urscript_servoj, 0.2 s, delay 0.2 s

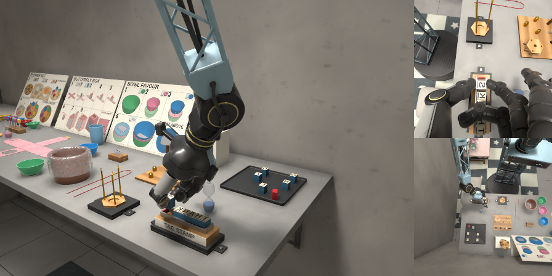R joints 72 58 37 114 -15 39 -40, 486 -240 89, -2 52 -86, 98 17 7, 17, tips 0 -26 174, 30 91 178, 0 15 178, -30 -25 119. Torso joints 617. Base. Camera 88 -767 423, 67 69 -29, 71 -70 -1
servoj([1.2495, 1.0127, 0.6470, 1.9946, -0.2693, 0.6863, -0.6927])
rq_move(226)
set_thumb([0.000, -0.026, 0.174])
set_index([0.030, 0.091, 0.178])
set_middle([0.000, 0.015, 0.178])
set_ring([-0.030, -0.025, 0.119])
set_torso([0.617])
set_base([0.000, 0.000, 0.0000])

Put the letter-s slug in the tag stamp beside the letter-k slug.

servoj([1.2416, 1.0131, 0.6391, 1.9962, -0.2753, 0.6738, -0.6878])
rq_move(251)
set_thumb([0.000, -0.021, 0.172])
set_middle([0.000, 0.006, 0.174])
set_base([0.000, 0.000, 0.0001])
